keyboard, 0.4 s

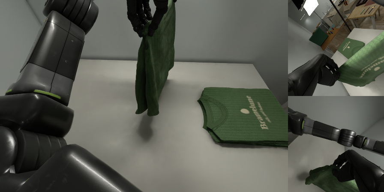R 4 145 303, 0 100 0, -94 0 34, 3, tips 15 41 123, 22 60 125, 4 59 125, -13 55 122, -28 56 109. L 84 143 525, 4 99 11, -94 0 34, 3, tips 17 -42 122, 21 -61 125, 4 -59 125, -12 -55 121, -27 -56 109. Base. Head 31 49. Camera 559, -2 78 62, 100 3 0

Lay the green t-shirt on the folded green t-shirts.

R> x3 L> x3 B 5 -5 -2.1
